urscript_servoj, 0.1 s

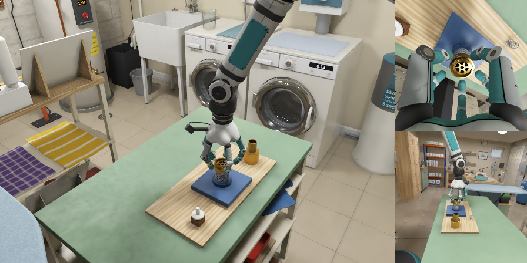R joints -5 52 101 0 27 125, 580 50 120, 0 0 -100, -49 -87 0, 63, tips 0 -39 146, 37 -11 146, 23 32 146, -22 34 146, -40 -13 147. Torso joints 862. Base. Camera 268 774 730, 40 -74 -54, -88 -47 -2
servoj([-0.0949, 0.9100, 1.7603, -0.0054, 0.4728, 2.1794])
rq_move(153)
set_thumb([0.000, -0.039, 0.146])
set_index([0.037, -0.011, 0.146])
set_middle([0.023, 0.032, 0.146])
set_ring([-0.022, 0.034, 0.146])
set_little([-0.040, -0.013, 0.147])
set_torso([0.862])
set_base([0.000, 0.000, 0.0000])

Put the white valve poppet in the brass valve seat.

servoj([-0.1281, 0.8722, 1.7727, 0.0086, 0.4965, 1.9908])
rq_move(151)
set_index([0.038, -0.013, 0.147])
set_middle([0.024, 0.032, 0.146])
set_ring([-0.023, 0.033, 0.147])
set_little([-0.038, -0.012, 0.147])
set_base([0.000, 0.000, -0.0003])
